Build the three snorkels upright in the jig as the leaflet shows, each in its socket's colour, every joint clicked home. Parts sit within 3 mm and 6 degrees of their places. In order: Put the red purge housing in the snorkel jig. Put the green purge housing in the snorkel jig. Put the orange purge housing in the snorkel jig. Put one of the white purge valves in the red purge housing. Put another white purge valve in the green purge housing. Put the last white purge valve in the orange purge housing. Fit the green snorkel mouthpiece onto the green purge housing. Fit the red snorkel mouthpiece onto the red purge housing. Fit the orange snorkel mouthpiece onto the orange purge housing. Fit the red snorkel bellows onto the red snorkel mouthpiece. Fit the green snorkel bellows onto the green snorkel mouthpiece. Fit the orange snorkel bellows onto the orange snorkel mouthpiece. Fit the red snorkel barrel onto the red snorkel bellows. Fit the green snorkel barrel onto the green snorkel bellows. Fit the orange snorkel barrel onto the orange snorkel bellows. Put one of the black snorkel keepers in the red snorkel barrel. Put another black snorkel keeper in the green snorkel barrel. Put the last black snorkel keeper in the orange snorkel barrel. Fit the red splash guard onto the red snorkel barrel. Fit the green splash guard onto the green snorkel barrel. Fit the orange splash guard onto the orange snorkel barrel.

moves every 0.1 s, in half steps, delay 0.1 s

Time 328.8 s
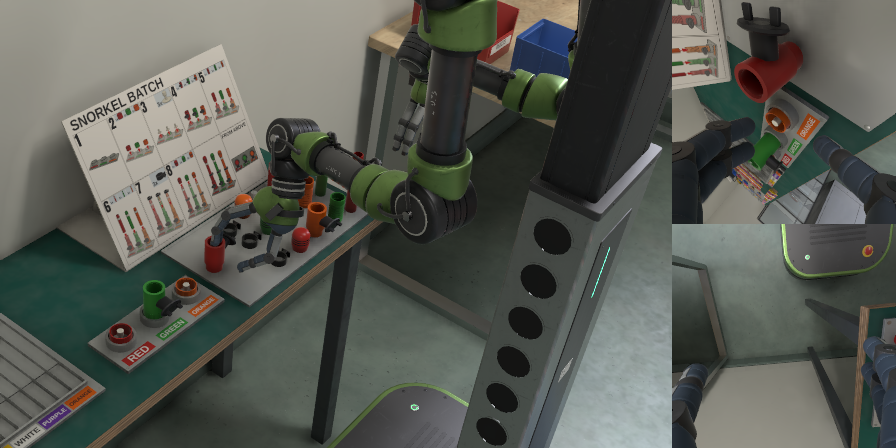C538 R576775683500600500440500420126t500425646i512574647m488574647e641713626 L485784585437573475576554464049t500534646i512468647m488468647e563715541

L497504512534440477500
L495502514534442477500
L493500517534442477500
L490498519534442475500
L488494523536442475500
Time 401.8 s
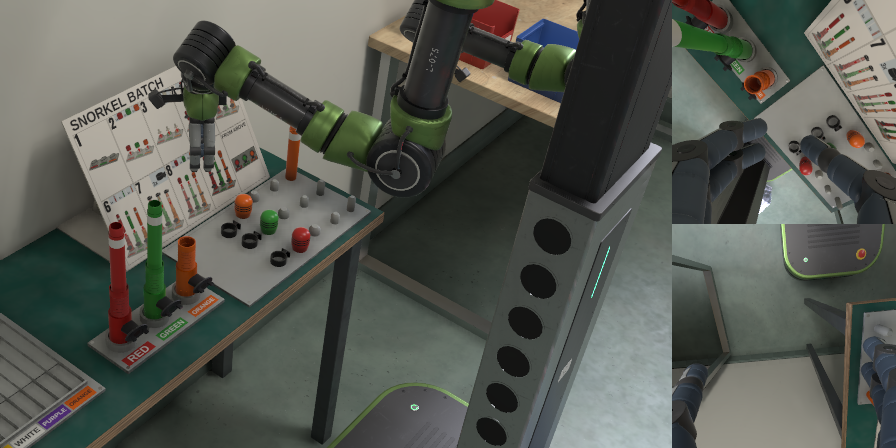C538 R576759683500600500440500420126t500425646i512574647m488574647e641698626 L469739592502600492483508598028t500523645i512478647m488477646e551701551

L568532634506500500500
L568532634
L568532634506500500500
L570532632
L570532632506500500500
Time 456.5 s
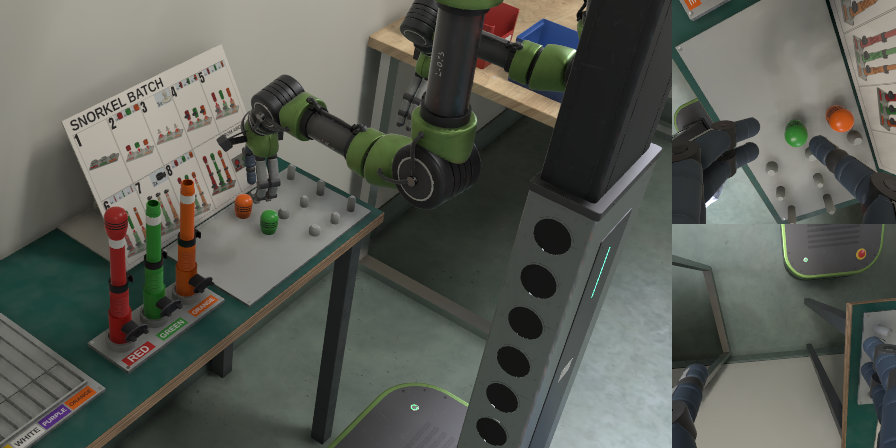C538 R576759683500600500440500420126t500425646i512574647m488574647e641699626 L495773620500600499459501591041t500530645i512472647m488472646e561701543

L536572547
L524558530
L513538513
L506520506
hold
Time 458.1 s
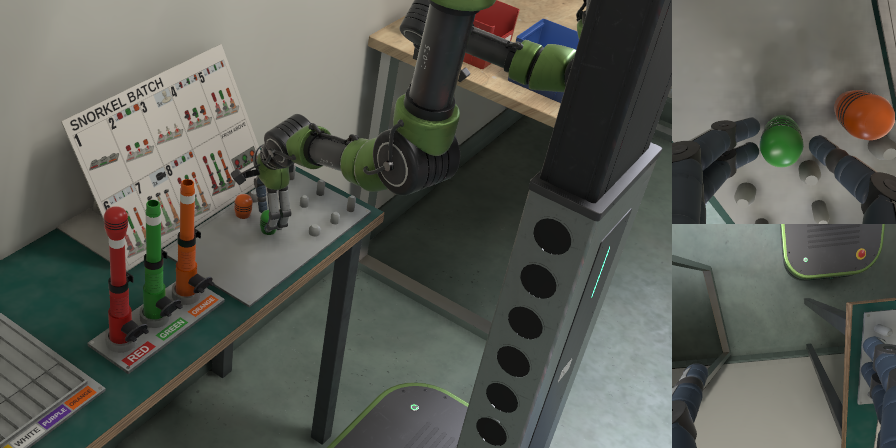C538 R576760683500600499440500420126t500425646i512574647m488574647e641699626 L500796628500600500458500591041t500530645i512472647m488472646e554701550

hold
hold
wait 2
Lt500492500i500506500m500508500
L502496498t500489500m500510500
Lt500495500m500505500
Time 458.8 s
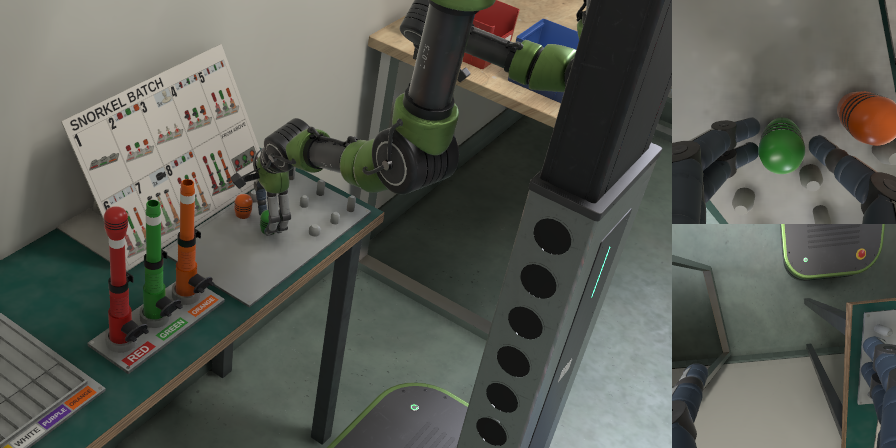C538 R576760683500600499440500420126t500425646i512574647m488574647e641699626 L500797628500600500458500591039t500529645i512472647m488473647e554701551

L500490498t500501500i500506500m500499500
L496472494t500498499i500501499m500502499
L491450485t500489497i500505498m500508498
L481426466500502500500t500482494i500510496m500513496
L468408447498504500500t500485495i500510497m500512497
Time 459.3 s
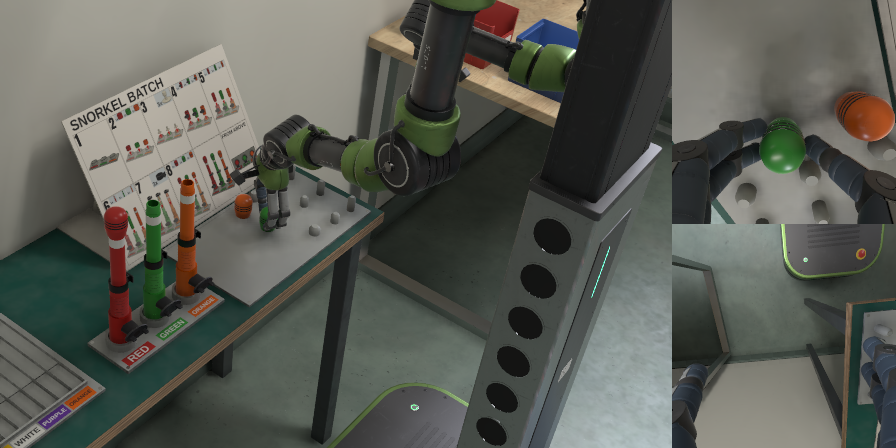C538 R576760683500600499440500420126t500425646i512574647m488574647e641699626 L500794627500600501458499591029t500524645i512477647m488477647e555701550

L457396432498506500500
L450390424t500485495i500512497m500514496
L448388420500506500500t500483494i500513496m500516495
L448386418500506500500t500481493i500515495m500517494
L448386418498506500500
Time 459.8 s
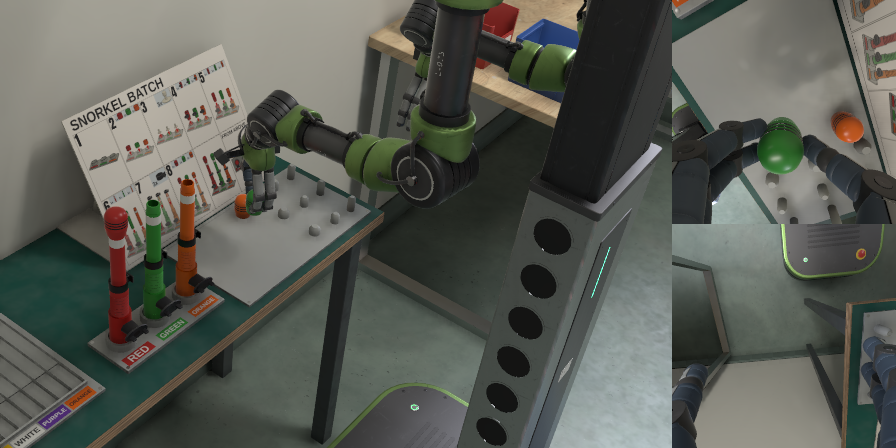C538 R576760683500600499440500420126t500425646i512574647m488574647e641699626 L492776616500600500460500592027t500522645i512478646m488477647e562701544

L446386418498506500500
L446386418498506500500
L446386418498506500500
L446386418498506500500
L446386418498506500500
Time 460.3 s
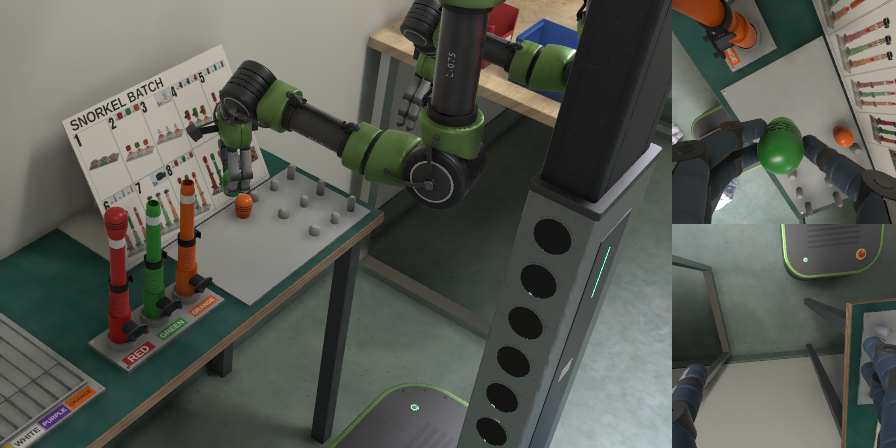C538 R576760683500600499440500420126t500425646i512574647m488574647e641699626 L481754600500600500464500593027t500521645i512478646m488477646e564701544

L446386416498506500500
L444390413498508500500
L439406405498508500500
L434426397496508500500
L428452390498508498500
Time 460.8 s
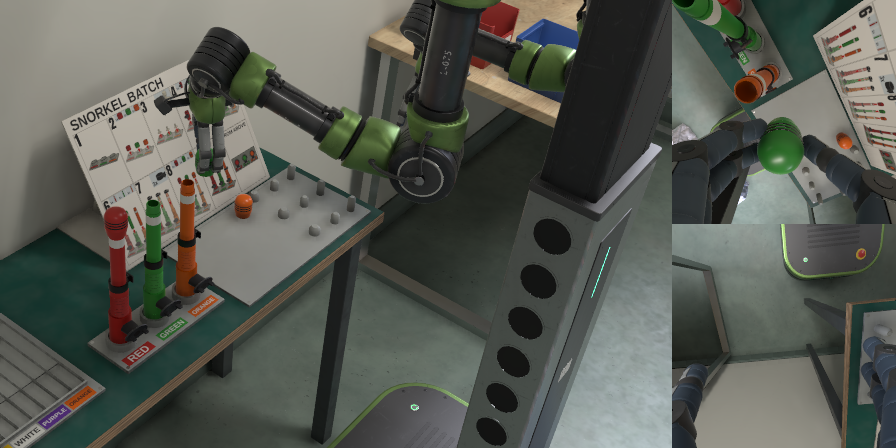C538 R576760683500600499440500420126t500425646i512574647m488574647e641699626 L472735586500600500467500595027t500521645i512478646m488477646e557701549

L427472386498508498500
L432488392498508500500
L441498407498508500500
L459512433
L475522458
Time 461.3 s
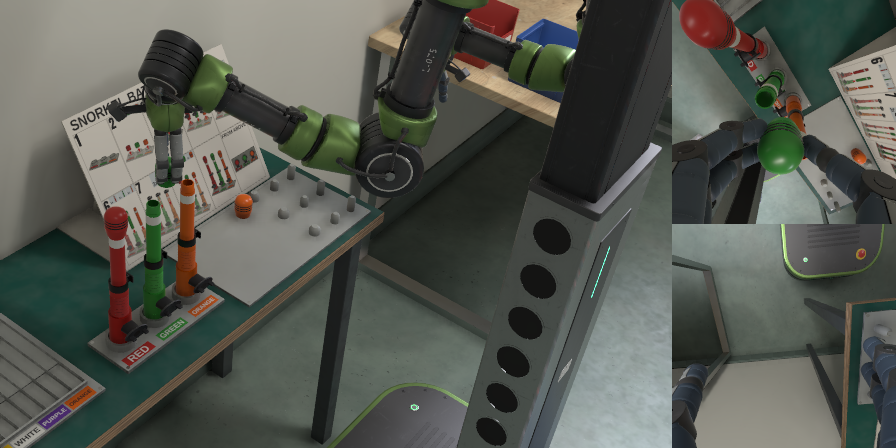C538 R576760683500600500440500420126t500425646i512574647m488574647e641699626 L457728565501600499473501596027t500521645i512478646m488477646e543700549

L490522479
hold
hold
hold
hold
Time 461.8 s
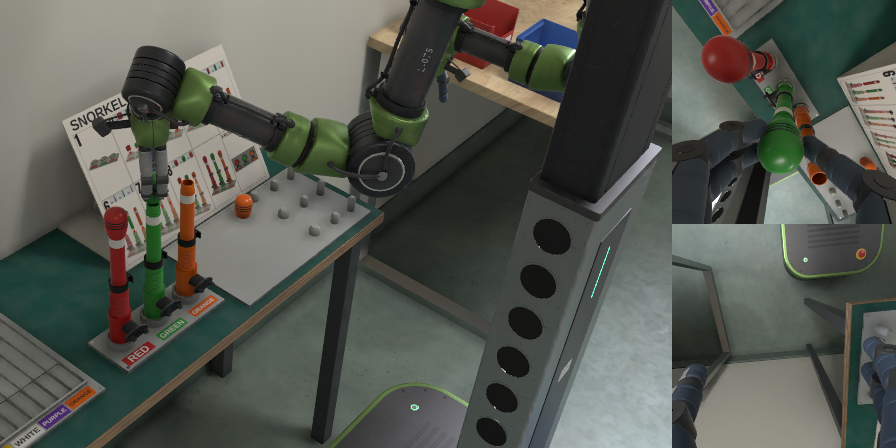C538 R576759683500600500440500420126t500425646i512574647m488574647e641698626 L454731559501600498474502597027t500521645i512478646m488477646e540700548

hold
L504506500500500498500
L504512502500500496500
L504520502
L502526502
L502528500
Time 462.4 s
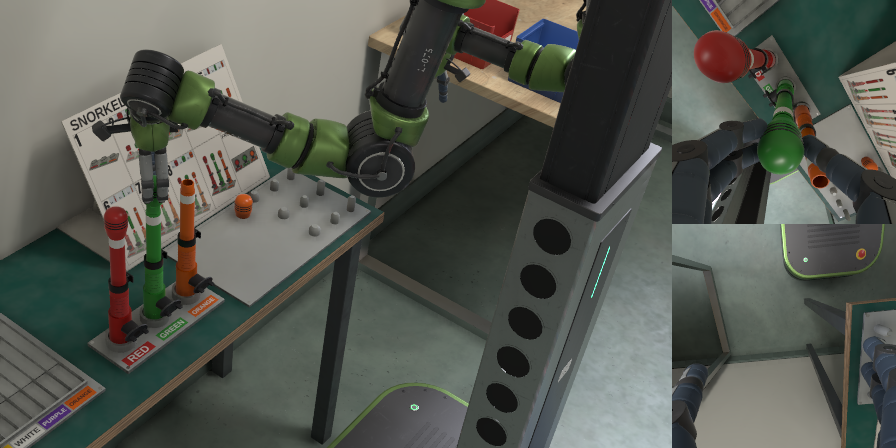C538 R576760683500600500440500420126t500425646i512574647m488574647e641698626 L454733560503600498474502597027t500521645i512478646m488477646e540700548

L502528500
L502522498
L502512498
hold
hold
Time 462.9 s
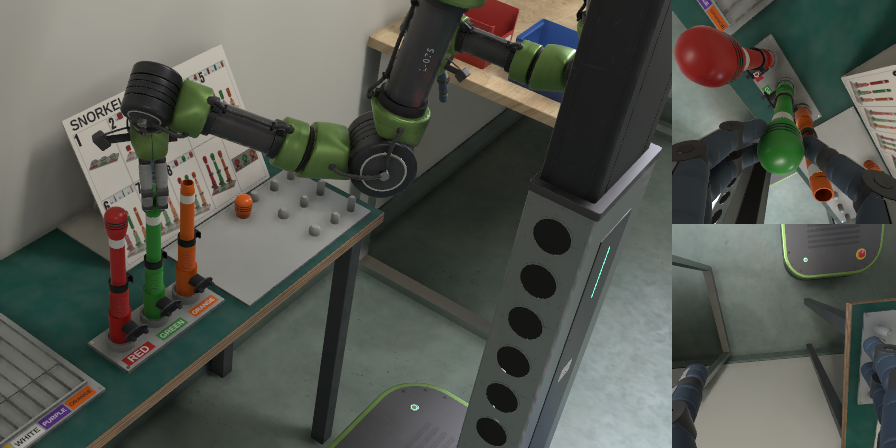C538 R576759683500600500440500420126t500425646i512574647m488574647e641698626 L454737560503600498474502597027t500521645i512478646m488477646e541700548

hold
L502514500t500471486i500523491m500526489
L502522500t500460475i500533484m500536482
L504532500t500460475i500534484m500537482
L504538498
L504538498t500461475m500536483
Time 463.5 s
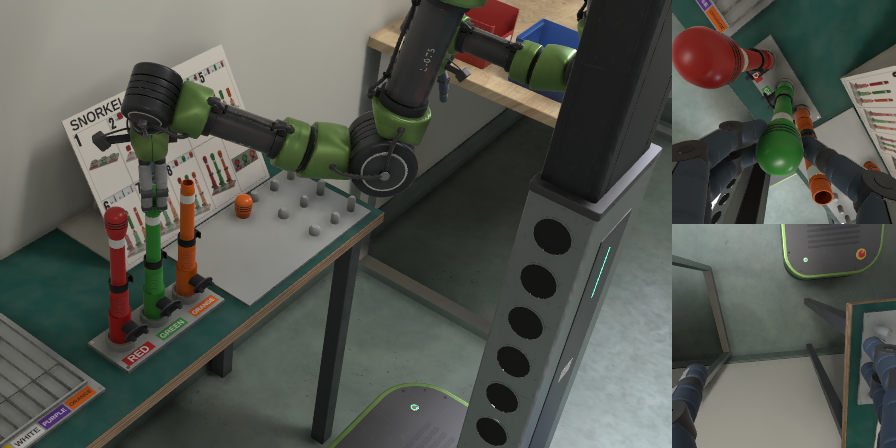C538 R577760683500600500440500420126t500425646i512574647m488574647e641698626 L453737560502600498474502597025t500520644i512478646m488477646e541700548

hold
hold
hold
L502526498
L504516498
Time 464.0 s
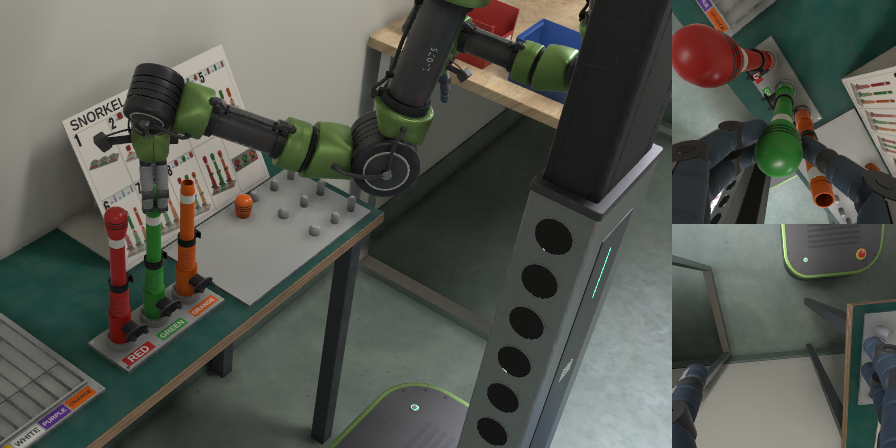C538 R577760683500600499440499420126t500425646i512574647m488574647e641698626 L454738560502600498474503597025t500519643i512478645m488477645e541700548

L504508498
L502500498
L502500498502504498500
L502500498502506498500
hold
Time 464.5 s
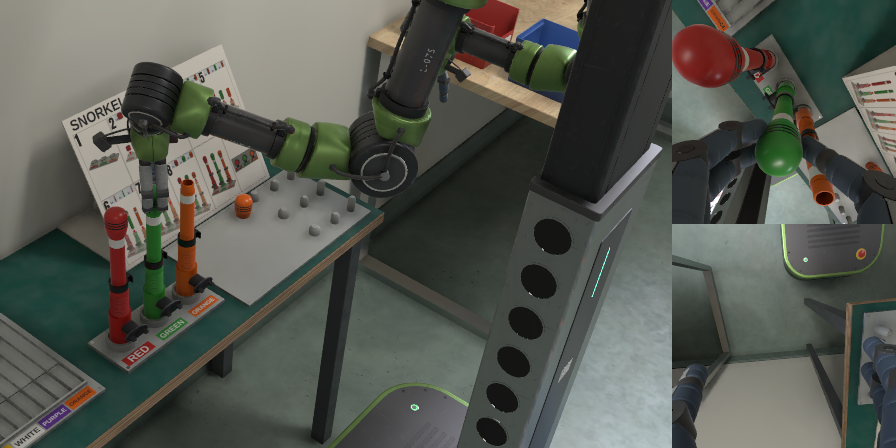C538 R576760683500600500440500420126t500425646i512574647m488574647e641699626 L454738560503600498475503597025t500519643i512478646m488477646e541700548

L504502500502504500500
hold
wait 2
L502500500t500469484i500527489m500528489
Lt500489496i500510498m500510498
L502498500t500501500i500499500m500499500
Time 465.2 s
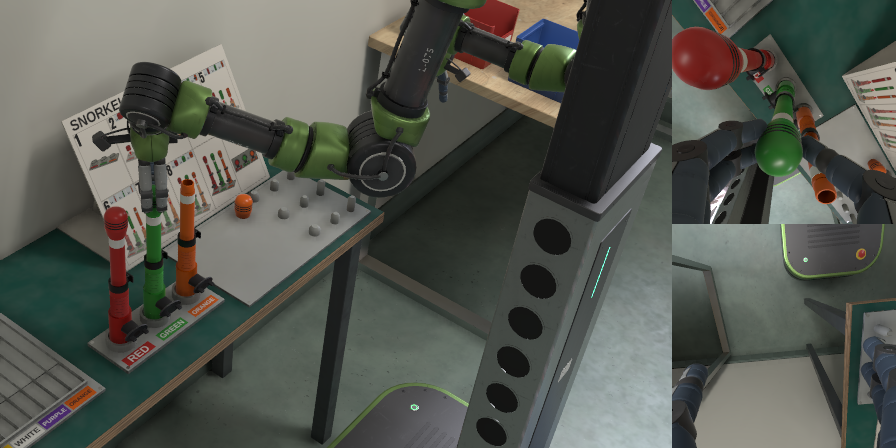C538 R576759683500600500440500420126t500425646i512574647m488574647e641699626 L454737560503600498477503597025t500520643i512478646m488477646e540700548

Lt500502500i500498500m500498500
L502496498t500502500i500497500m500497500
L502492498t500502500i500497500m500497500
L502470498
L506448504m500499500
